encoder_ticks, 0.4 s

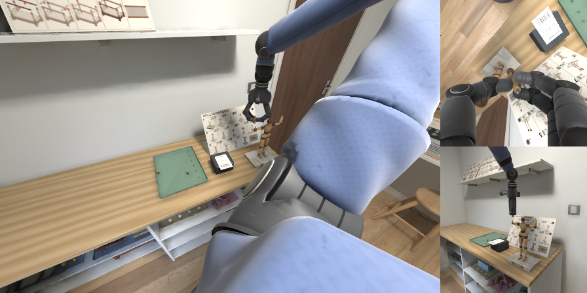R joints 20 136 -47 119 -53 28 91, 331 -774 313, 0 1 -100, 98 19 0, 0, tips 0 -12 158, 15 9 160, -15 9 160. Torso joints 720. Base. Head -56 40. Camera 98 -80 725, 43 -63 -64, -83 -56 0
2281,3595,1517,3406,1448,2370,3087,0,0,-12,158,15,9,160,-15,9,160,720,0,0,2048,1409,2501

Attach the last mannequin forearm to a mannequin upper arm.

2283,3596,1515,3415,1447,2356,3091,1,0,-10,157,15,7,159,-15,8,159,719,0,0,2048,1410,2501
